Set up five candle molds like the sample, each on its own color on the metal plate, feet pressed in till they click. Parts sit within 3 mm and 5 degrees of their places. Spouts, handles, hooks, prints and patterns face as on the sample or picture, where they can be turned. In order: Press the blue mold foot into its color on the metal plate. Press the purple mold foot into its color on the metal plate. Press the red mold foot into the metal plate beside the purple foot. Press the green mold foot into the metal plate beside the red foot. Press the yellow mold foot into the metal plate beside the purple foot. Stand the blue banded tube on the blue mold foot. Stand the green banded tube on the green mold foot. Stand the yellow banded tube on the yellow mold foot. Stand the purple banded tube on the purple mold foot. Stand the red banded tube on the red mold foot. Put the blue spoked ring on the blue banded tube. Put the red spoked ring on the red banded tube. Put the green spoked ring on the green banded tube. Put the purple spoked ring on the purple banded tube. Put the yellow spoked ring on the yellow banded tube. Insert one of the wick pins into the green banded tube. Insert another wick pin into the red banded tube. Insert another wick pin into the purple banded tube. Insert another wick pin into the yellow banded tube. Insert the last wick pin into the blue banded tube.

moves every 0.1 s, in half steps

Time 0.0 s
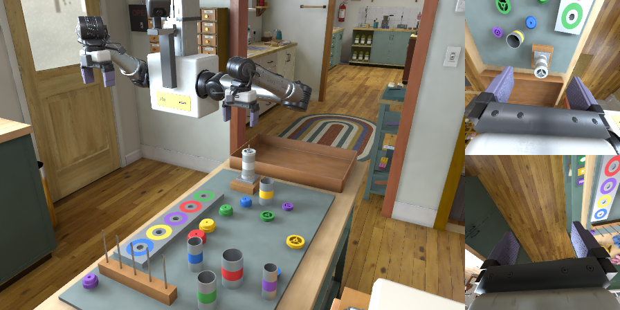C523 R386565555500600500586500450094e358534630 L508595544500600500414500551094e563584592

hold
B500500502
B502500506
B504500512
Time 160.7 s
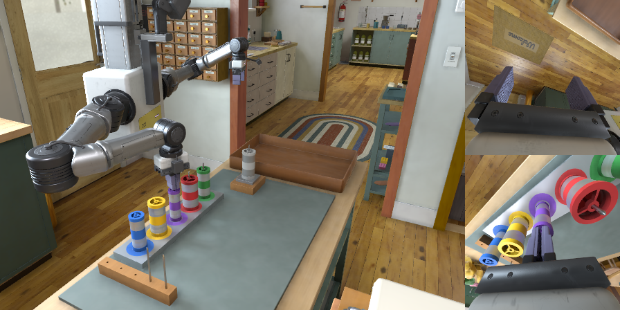C523 R455633498500600500579500561003e395590444 L507595706500600500480500402094e443585743

hold
hold
hold
hold
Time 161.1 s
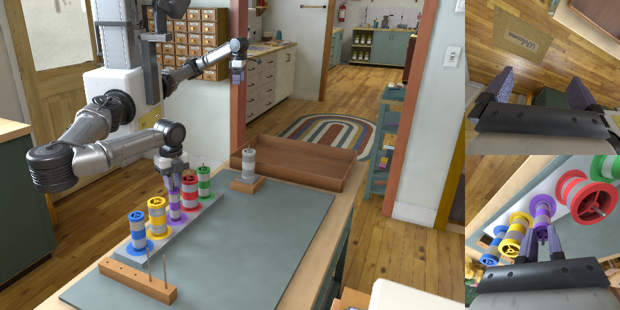C523 R455634499500600500579500561020e395590444 L507595706500600500480500402094e443585743

R500496498
R500480500
R500460496
R499440474
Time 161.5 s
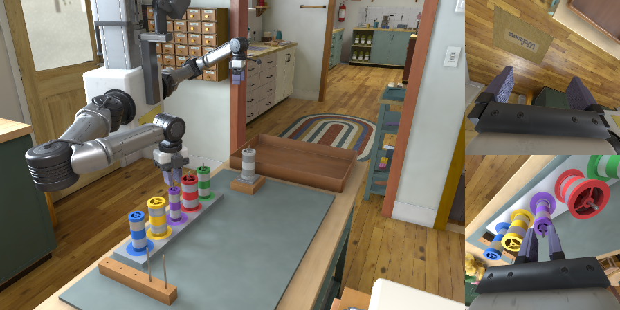C523 R455628498500600500579500561020e395590443 L507595706500600500480500402094e443585743

R498432445
R495448415
R494472395500500500503
R493490384
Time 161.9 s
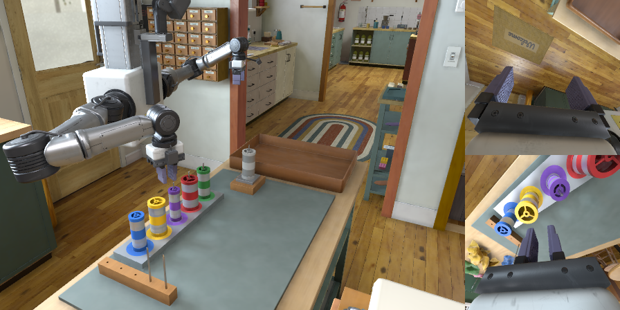C523 R454618479500600501579500561020e383584444 L507595706500600500480500402094e443585743

R493498384
R495506385e455494507
R495510385
R495514385
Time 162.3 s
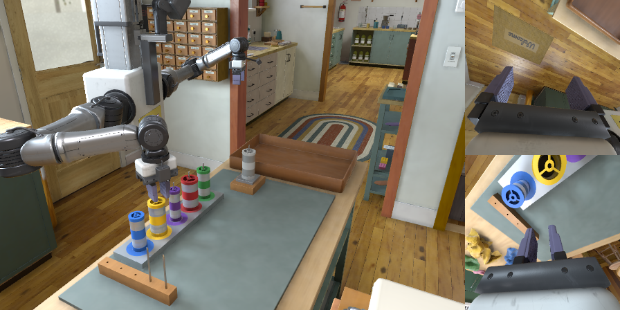C523 R453619455500600501579500561023e373582446 L507595706500600500480500402094e443585743

R493518383
R493524384
R494528389
R496532405
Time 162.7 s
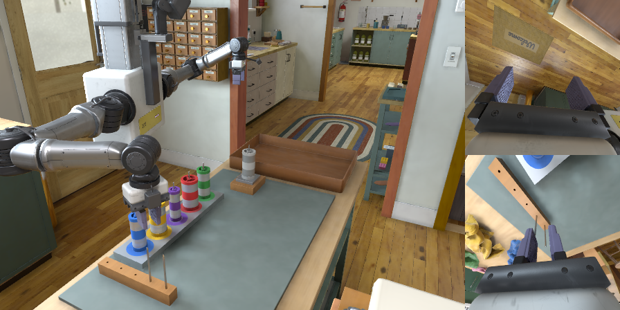C523 R452624431500600501579500561023e372581446 L507595706500600500480500402094e443585743

R496532425
R499528456
R500524482
R502516496
